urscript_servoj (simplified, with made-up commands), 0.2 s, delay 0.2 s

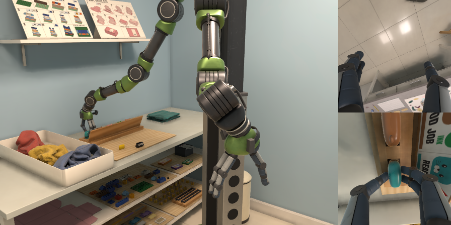R joints 36 25 45 -19 -36 -149, 516 -562 69, -3 5 -100, -57 82 6, 21, tips 0 -19 144, 12 19 146, -12 18 147. L joints 65 32 68 -39 -113 -76, 253 740 271, 0 0 -100, -100 0 0, 126, tips 0 75 145, 12 -74 147, -12 -74 147. Torso joints 815. Base. Camera 662 1355 632, -33 -92 -23, -94 34 -1
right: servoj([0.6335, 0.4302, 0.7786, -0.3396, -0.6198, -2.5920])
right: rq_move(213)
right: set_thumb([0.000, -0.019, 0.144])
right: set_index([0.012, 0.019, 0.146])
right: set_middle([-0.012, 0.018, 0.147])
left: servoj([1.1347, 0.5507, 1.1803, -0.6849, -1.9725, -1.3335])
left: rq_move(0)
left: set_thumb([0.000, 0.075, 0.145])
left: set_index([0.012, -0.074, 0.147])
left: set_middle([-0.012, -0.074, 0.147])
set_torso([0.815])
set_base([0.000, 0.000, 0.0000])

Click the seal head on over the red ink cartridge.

right: servoj([0.6353, 0.5163, 0.5552, -0.4142, -0.4957, -2.5041])
right: rq_move(243)
right: set_thumb([0.000, 0.009, 0.130])
right: set_index([0.012, -0.004, 0.137])
right: set_middle([-0.012, -0.006, 0.135])
left: servoj([1.1261, 0.5461, 1.1929, -0.6896, -1.9826, -1.3314])
